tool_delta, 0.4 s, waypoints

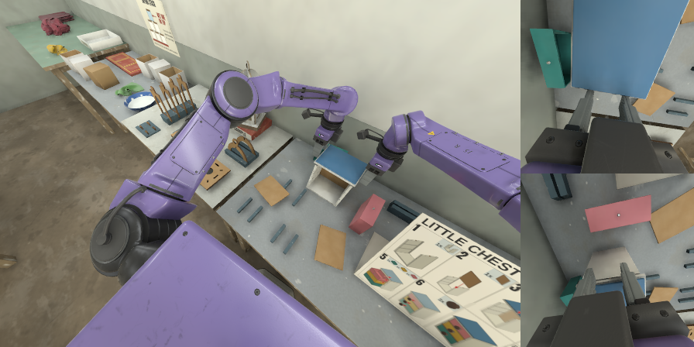R 374 499 343, 2 100 0, -66 1 -75, 44. L 232 498 469, 0 100 2, -66 1 -75, 45. Base. Camera 688, 0 81 58, 100 0 0

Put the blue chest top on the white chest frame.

R496501505500499500499 L506501505500502500499 B500500500
